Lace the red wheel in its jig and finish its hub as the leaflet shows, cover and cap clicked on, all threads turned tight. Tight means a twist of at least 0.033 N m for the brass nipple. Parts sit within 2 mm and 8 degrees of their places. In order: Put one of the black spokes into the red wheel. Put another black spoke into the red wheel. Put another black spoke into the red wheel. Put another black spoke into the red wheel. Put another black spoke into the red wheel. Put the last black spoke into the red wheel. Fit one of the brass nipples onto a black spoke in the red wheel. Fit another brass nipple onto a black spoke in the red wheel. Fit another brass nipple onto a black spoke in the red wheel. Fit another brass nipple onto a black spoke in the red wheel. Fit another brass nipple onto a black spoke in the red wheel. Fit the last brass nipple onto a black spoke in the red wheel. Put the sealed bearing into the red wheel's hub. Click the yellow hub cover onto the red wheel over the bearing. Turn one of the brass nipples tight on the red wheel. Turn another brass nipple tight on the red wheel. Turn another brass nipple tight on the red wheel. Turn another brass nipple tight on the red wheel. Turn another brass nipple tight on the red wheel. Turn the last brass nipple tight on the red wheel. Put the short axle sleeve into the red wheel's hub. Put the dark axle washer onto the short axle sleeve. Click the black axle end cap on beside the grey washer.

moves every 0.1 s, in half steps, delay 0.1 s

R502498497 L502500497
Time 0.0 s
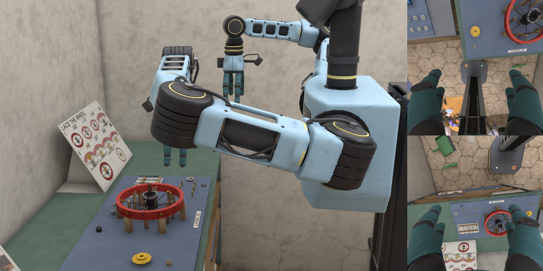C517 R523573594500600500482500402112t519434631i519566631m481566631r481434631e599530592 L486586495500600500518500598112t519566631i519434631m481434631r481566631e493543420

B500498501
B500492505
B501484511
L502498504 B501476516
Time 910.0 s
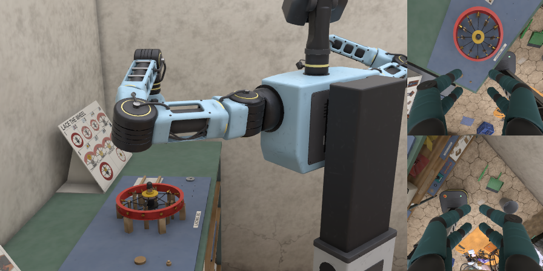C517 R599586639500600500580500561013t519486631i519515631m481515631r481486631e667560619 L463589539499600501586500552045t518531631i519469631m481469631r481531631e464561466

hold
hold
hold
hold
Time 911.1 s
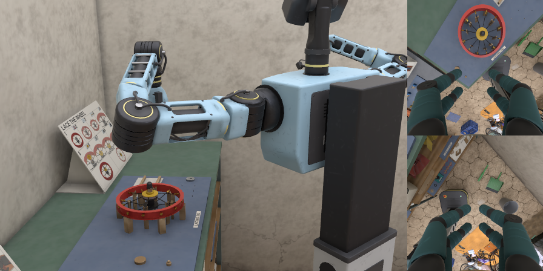C517 R599586639500600500580500561013t519486631i519515631m481515631r481486631e667560619 L464587537500600500580500560045t518531631i519469631m481469631r481531631e465560466

done
